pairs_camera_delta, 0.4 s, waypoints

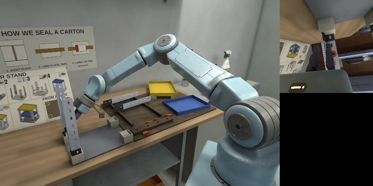R -289 119 747, -58 81 -8, 52 30 -80, 18. Base. Camera 480, -1 -93 -38

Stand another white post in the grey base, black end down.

position x=+21 y=-11 z=+16 rotation rx=-6.6 ry=+11.8 rz=-2.6 | base forward=+0 left=+0 turn_left=+0.0
